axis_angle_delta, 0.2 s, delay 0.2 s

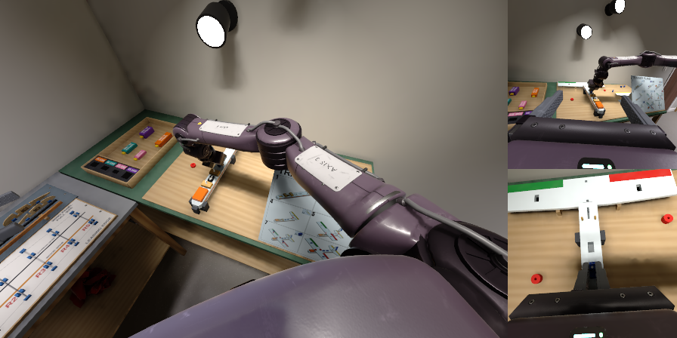R 662 -58 90, 39 -33 -86, -64 -77 0, 11. L 449 398 327, 48 -88 -7, -87 -48 11, 110. Base. Head -20 50. Camera 128 -23 659, 60 -22 -77, -35 -94 0

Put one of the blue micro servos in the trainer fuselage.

right position: 0.0 0.0 -1.0; rotation: 0.09 1.00 -0.02 0.5; gripper: 0.0
base: 0.0 0.0 0.0
